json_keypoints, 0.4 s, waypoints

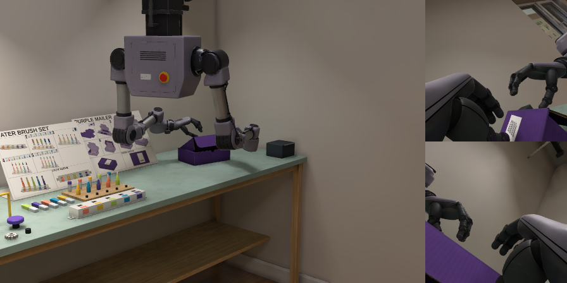R 517 -55 147, 47 77 -44, 23 38 90, 60, tips 15 9 125, 24 85 125, 5 84 126, -14 85 122, -36 86 110. L 494 73 154, 48 -60 -64, -40 50 -77, 21, tips 15 -28 125, 22 -65 125, 5 -65 125, -12 -65 122, -32 -66 110. Base. Camera -2168 -1206 693, 89 40 -19, 41 -91 0
{"right": {"points": [460.5, -147.1, 199.2, 507.8, -70.1, 110.6, 525.9, -40.1, 182.6], "thumb": [14.9, 9.5, 124.5], "index": [23.9, 84.6, 125.3], "middle": [5.0, 84.4, 125.5], "ring": [-14.2, 84.7, 121.8], "little": [-36.1, 85.6, 109.6]}, "left": {"points": [436.4, 144.3, 231.6, 485.5, 83.0, 138.5, 502.1, 62.2, 170.2], "thumb": [15.1, -28.3, 124.8], "index": [22.1, -64.8, 125.2], "middle": [5.0, -64.6, 125.1], "ring": [-12.4, -65.3, 121.6], "little": [-31.9, -65.6, 109.7]}, "base": [0.0, 0.0, 0.000]}

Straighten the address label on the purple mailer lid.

{"right": {"points": [459.1, -150.6, 187.0, 505.8, -73.0, 95.5, 525.9, -40.8, 180.2], "thumb": [15.0, 3.5, 124.5], "index": [24.8, 90.1, 125.2], "middle": [5.0, 90.2, 125.5], "ring": [-15.1, 90.4, 121.8], "little": [-37.5, 90.2, 108.5]}, "left": {"points": [437.3, 144.5, 232.0, 485.7, 83.2, 138.5, 502.0, 62.0, 170.1], "thumb": [15.1, -28.0, 124.7], "index": [22.0, -65.2, 125.4], "middle": [5.0, -64.3, 125.1], "ring": [-12.8, -65.4, 121.6], "little": [-31.8, -65.6, 109.7]}, "base": [0.0, 0.2, 0.000]}
